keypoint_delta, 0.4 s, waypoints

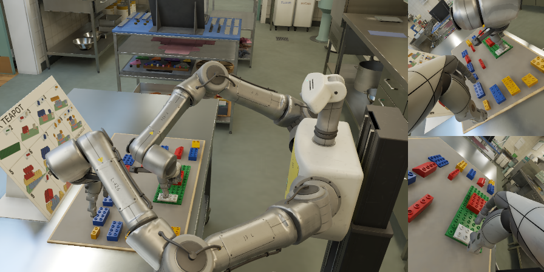R -92 811 1034, 4 100 7, 17 -7 98, 10, tips 17 33 122, 19 69 124, 7 48 70, -11 46 62. L -259 696 827, 0 100 0, -11 0 -99, 45, tips 12 -9 134, 16 -92 136, 7 -47 80, -11 -44 71. Base. Camera 1702, 2 50 87, 100 -3 0

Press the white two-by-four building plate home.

R499486523504497554505480560t499498500i499502500m499498509r500497508 L500500500500500495501500504t500500500i500500500m499500500r500500500 B500500500
